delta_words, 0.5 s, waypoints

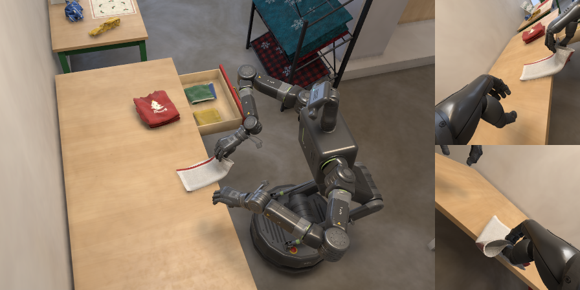R 110 1523 1119, -29 94 -15, -83 -33 -44, 0, tips 16 42 123, 20 57 125, 4 56 125, -13 52 121, -27 54 109. L 117 1451 842, -21 97 13, 82 25 -51, 40, tips 15 -20 124, 21 -74 125, 4 -74 125, -13 -75 122, -28 -77 109. Base. Camera 2383, 5 78 62, 100 -6 0

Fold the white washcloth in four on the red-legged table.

R left 34 up 17 near 19 tipaway 5 tipright 10t502515494i500488495m500496498r500500500l499499500 L right 0 open 1t500500500i500500500m500500500r500500500l500500500
